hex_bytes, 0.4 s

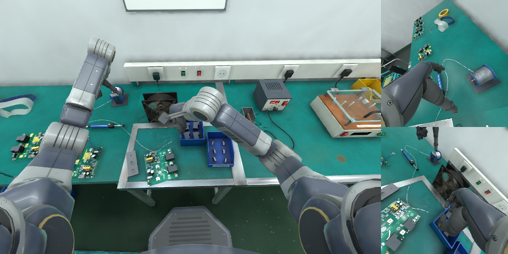R -52 471 337, -12 99 -7, -47 0 88, 9, tips 17 30 107, 18 64 108, 7 44 74, -10 40 66, -22 39 59. L -385 463 506, 8 98 16, 98 -10 18, 96, tips 15 12 123, 24 -106 124, 7 -106 125, -10 -40 66, -22 -39 59. Base. Head -2 54. Camera 604, 0 81 58, 100 0 0

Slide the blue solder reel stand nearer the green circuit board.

85A6A7810800800800E888008008008008008008008008008008008008008008008008008008008008000008008008008008008008008008008008008008008008009688437FB800800
